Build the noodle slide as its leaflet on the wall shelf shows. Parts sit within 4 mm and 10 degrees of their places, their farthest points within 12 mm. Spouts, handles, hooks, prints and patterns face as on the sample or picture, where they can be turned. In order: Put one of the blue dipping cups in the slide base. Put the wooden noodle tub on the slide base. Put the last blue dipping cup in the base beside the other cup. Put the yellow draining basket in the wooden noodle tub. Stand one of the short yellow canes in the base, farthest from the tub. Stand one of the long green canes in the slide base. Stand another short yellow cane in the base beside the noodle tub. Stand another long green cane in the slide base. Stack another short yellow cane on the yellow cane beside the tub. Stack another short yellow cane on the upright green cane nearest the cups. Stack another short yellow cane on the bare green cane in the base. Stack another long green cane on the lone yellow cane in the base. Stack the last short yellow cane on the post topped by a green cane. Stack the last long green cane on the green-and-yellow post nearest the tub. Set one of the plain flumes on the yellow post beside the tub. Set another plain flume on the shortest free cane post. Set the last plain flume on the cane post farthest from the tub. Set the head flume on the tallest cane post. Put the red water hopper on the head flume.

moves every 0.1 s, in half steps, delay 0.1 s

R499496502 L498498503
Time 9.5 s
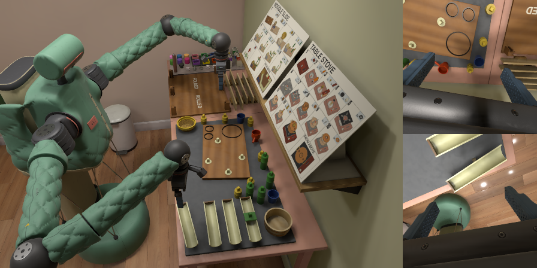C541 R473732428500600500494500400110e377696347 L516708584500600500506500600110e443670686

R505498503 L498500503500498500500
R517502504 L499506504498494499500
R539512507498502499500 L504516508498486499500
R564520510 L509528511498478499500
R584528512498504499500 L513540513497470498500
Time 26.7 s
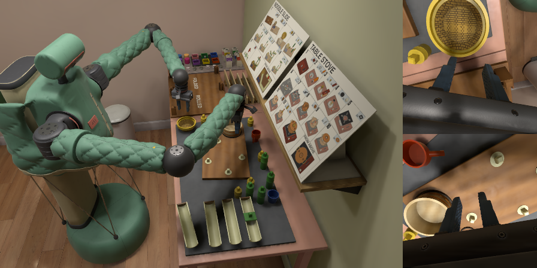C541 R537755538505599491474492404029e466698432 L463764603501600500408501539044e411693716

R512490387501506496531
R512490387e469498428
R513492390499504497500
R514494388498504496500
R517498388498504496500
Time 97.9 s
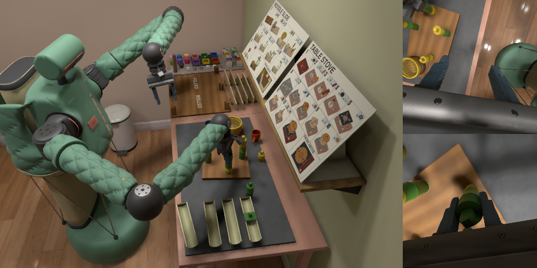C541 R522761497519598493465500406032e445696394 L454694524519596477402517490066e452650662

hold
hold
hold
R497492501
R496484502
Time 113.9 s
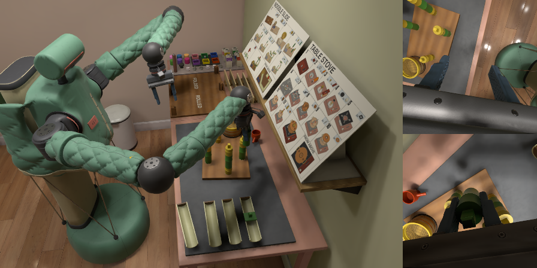C541 R543731509519598495474500404032e455681413 L454694525518596477402517490066e452649662

R492494558500468500500
R494502544501474498500
R496504527501482498500
R496502517500490500500
R497498508500496500500
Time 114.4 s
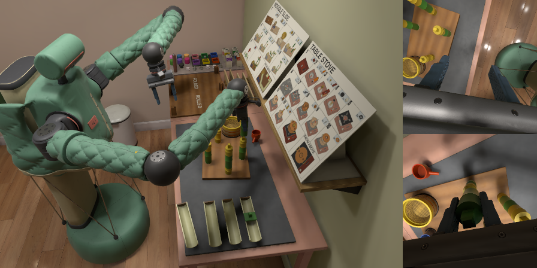C541 R542731521520598499497500400032e458682418 L454694525518596477402517490066e452649662

hold
hold
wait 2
R497498498
hold
hold
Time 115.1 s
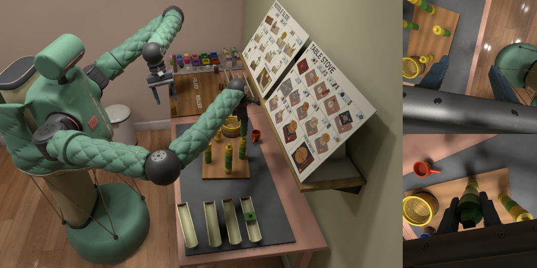C541 R541731521520598500498500400032e458682418 L454694525518596477402517490066e452649662

R498496499
hold
R498498499
R498506499
R498516499
R498526499
R497530501
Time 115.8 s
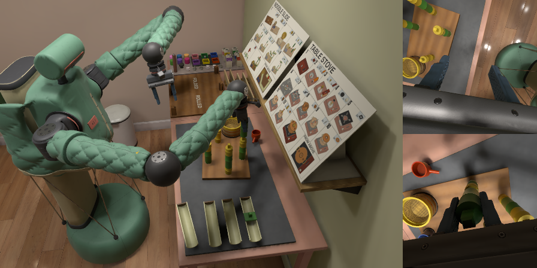C541 R542734521520598500498500400032e459684417 L454694525518595477402517490066e452649662

R497526501
R498522499
R498526499
R498528499
R501526498
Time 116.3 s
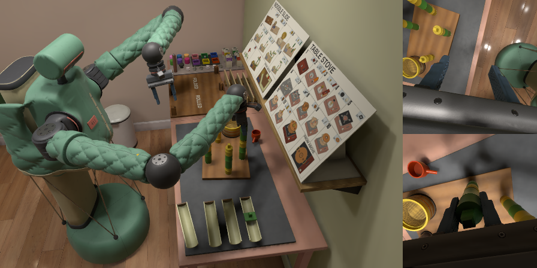C541 R542739521521598500498500400032e459687417 L454694525519595477402517490066e452650662

R501524498
R500526500
R500528500
R498516499e504506508
R498502499e503500507
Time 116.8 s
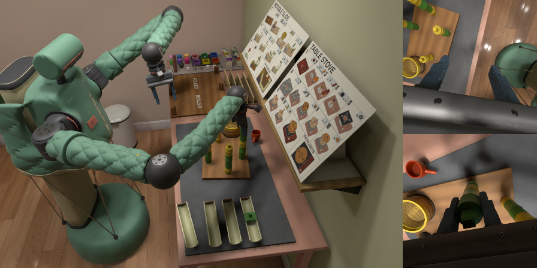C541 R542740521520598500498500400032e459687417 L454694525519595477402517490066e452650662

R498498499
hold
hold
hold
R497498498500500500522
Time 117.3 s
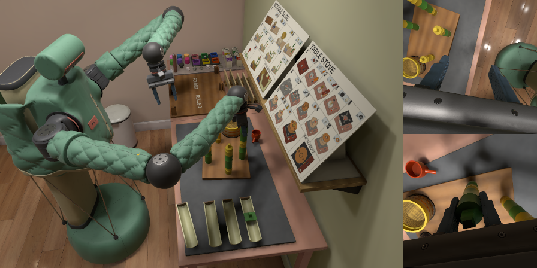C541 R542740521520598500498500400032e459686417 L454694525518596477402517490066e452650662

R498498499
hold
hold
R496494499
R494484501
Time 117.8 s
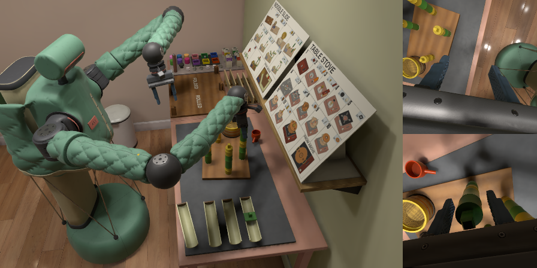C541 R542740521520598500498500400054e459686417 L454694525518596477402517490066e452650662

R493472500
R488450499
R482434498
R473428494501506498500
R461440486503514499500
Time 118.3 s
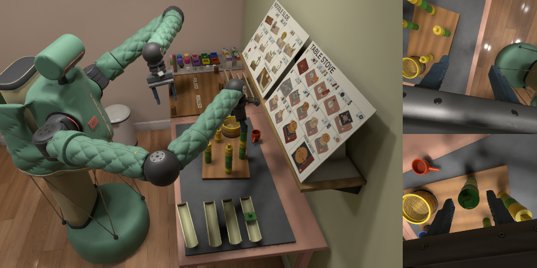C541 R538727521520598500497500400054e457680416 L454694525518595477402517490066e452650662

R456458465504522501500
R455472445503530499512
R460492424501536498500
R466506411500538500500
R475518403500538500500e463512441
